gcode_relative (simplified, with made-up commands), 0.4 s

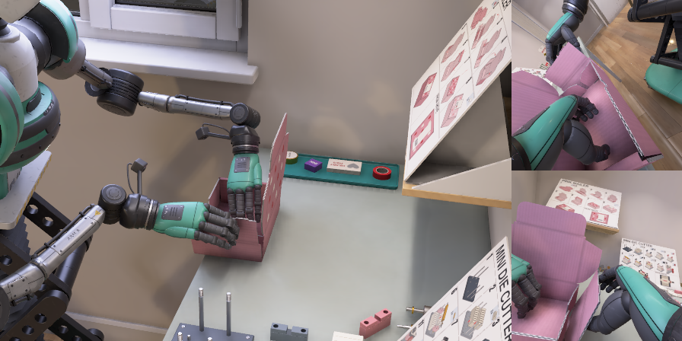R 434 -37 887, 61 30 -74, 79 -35 50, 58, tips 14 11 125, 21 84 126, 4 84 125, -12 85 122, -28 87 109. L 479 146 818, 16 -3 -99, 16 99 -1, 61, tips 14 -12 124, 20 -87 125, 4 -87 125, -12 -87 122, -27 -88 110. Base. Camera 504 -1256 1704, 0 88 -48, 100 1 2

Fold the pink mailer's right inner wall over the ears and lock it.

T1 G91 G1 X7.3 Y3.3 Z-11.1 A-1.5 B0.2 C3.0 S60.4
T1 M100 (thumb) -0.1 -1.5 0.0
T1 M100 (index) 0.7 1.2 0.0
T2 G91 G1 X0.0 Y0.0 Z0.0 A0.0 B0.0 C0.0 S64.3
